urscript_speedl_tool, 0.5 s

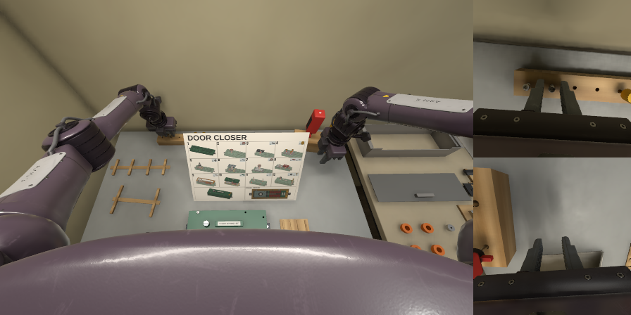R 337 649 372, 0 100 0, 1 0 -100, 30. L -313 711 531, -1 98 21, 100 0 1, 25. Base. Head 0 60. Camera 770, 0 87 49, 100 0 0

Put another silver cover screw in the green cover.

speedl(in_tool([0.000, 0.000, 0.000, 0.00, 0.00, 0.00]), a=5) # right
rq_move(186) # right
speedl(in_tool([0.000, 0.000, 0.001, 0.00, 0.00, 0.00]), a=5) # left
rq_move(255) # left
set_base([0.000, 0.000, 0.000])
set_head([0.00, 0.00])
